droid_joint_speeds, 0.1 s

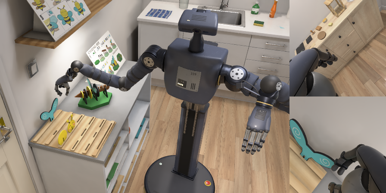R joints -7 35 65 92 19 -82 7, 254 -756 174, 1 -1 -100, 43 -90 1, 22, tips 15 29 125, 24 66 126, 6 66 125, -10 41 66, -22 39 60. L joints 56 79 -17 125 83 -98 38, 422 358 457, 0 0 -100, -100 0 0, 96, tips 15 12 123, 21 -106 124, 4 -106 125, -13 -107 122, -28 -104 102. Torso joints 791. Base. Camera 1286 347 1223, -71 -36 -60, -46 89 2

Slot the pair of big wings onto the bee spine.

[0.69, 0.35, -0.71, -0.72, -0.60, 0.09, 0.70, 0.77, 0.000, 0.000, 0.000, 0.000, 0.000, 0.000, 0.000, 0.000, 0.000, 0.000, 0.000, 0.000, 0.000, 0.000, 0.000, 0.01, -0.01, -0.01, 0.00, -0.01, -0.01, 0.00, 0.00, 0.000, 0.000, 0.000, 0.000, 0.000, 0.000, 0.000, 0.000, 0.000, 0.000, 0.000, 0.000, 0.000, 0.000, 0.000, 0.000, 0.000, 0.000, 0.00]
